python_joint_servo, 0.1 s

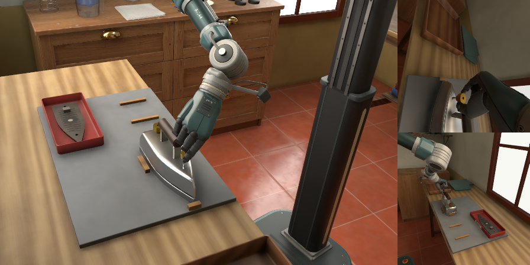R joints 63 24 -110 97 11 -58 60, 505 22 117, 24 -27 -93, 76 65 1, 11, tips 15 29 124, 15 65 125, 7 45 63, -10 43 56, -22 42 51. Torso joints 901. Base. Camera 946 622 669, -51 -66 -55, -81 59 5
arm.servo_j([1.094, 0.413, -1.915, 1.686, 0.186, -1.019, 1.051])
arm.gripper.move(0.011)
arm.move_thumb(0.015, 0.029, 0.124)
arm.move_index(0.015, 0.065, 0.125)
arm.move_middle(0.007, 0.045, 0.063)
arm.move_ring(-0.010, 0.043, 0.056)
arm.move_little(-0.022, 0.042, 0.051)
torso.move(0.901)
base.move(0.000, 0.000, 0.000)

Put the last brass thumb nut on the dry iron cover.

arm.servo_j([1.096, 0.418, -1.914, 1.681, 0.188, -1.010, 1.047])
arm.gripper.move(0.000)
arm.move_thumb(0.016, 0.036, 0.122)
arm.move_index(0.016, 0.059, 0.124)
arm.move_middle(0.007, 0.044, 0.064)
arm.move_little(-0.021, 0.041, 0.051)
